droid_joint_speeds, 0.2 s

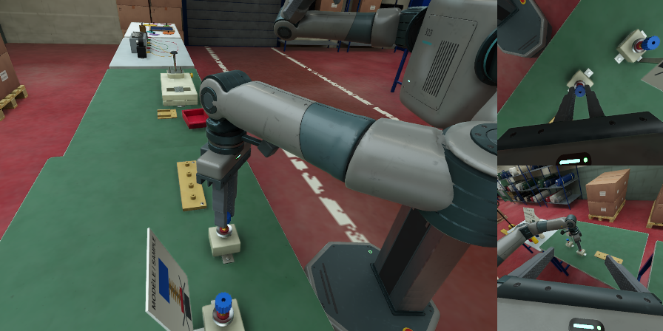R joints 82 31 -34 141 -99 90 68, 467 -24 466, 47 71 -53, 66 -68 -33, 128. L joints 77 46 -79 92 -99 91 -160, 650 317 89, 0 0 -100, 41 91 0, 25. Torso joints 781. Camera 631 749 496, -5 -84 -54, -100 1 6

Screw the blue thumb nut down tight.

[0.00, 0.00, 0.00, 0.00, 0.00, 0.00, 0.00, 0.00, 0.00, 0.00, 0.00, 0.00, 0.00, 0.00, 0.00, 0.84, 0.000]
